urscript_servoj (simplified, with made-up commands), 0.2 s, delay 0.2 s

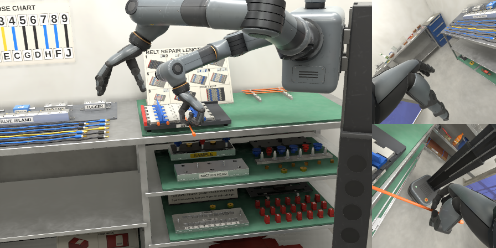R joints 72 20 -76 65 -85 94 41, 469 53 78, 22 13 -97, -94 -24 -24, 0, tips 17 37 107, 24 53 108, 6 44 70, -13 41 62. L joints 64 107 -59 105 -97 61 -135, 542 404 303, 0 0 -100, -92 -39 0, 96, tips 17 13 122, 29 -106 123, 6 -107 125, -18 -107 121. Torso joints 714. Base. Camera -86 1515 598, 35 -89 -31, -94 -35 -3
right: servoj([1.2498, 0.3563, -1.3193, 1.1337, -1.4891, 1.6367, 0.7085])
right: rq_move(255)
right: set_thumb([0.017, 0.037, 0.107])
right: set_index([0.024, 0.053, 0.108])
right: set_middle([0.006, 0.044, 0.070])
right: set_ring([-0.013, 0.041, 0.062])
left: servoj([1.1103, 1.8744, -1.0335, 1.8321, -1.6988, 1.0721, -2.3593])
left: rq_move(0)
left: set_thumb([0.017, 0.013, 0.122])
left: set_index([0.029, -0.106, 0.123])
left: set_middle([0.006, -0.107, 0.125])
left: set_ring([-0.018, -0.107, 0.121])
set_torso([0.714])
set_base([0.000, 0.000, 0.0000])

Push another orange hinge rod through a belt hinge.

right: servoj([1.2440, 0.2507, -1.3450, 0.9262, -1.5115, 1.5943, 0.5997])
right: set_thumb([0.018, 0.038, 0.107])
right: set_index([0.024, 0.052, 0.108])
left: servoj([1.1100, 1.8758, -1.0337, 1.8328, -1.6973, 1.0712, -2.3597])
set_base([0.000, 0.000, -0.0006])
